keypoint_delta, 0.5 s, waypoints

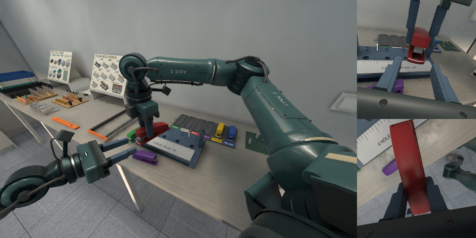R -110 266 322, 0 100 -1, 70 -1 -72, 30. L -161 286 272, 71 17 68, 70 -1 -72, 48. Base. Camera 1340, 0 55 83, 100 0 0

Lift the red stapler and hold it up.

R503499499508499492491499510 L503498500499502499499501499 B505504509
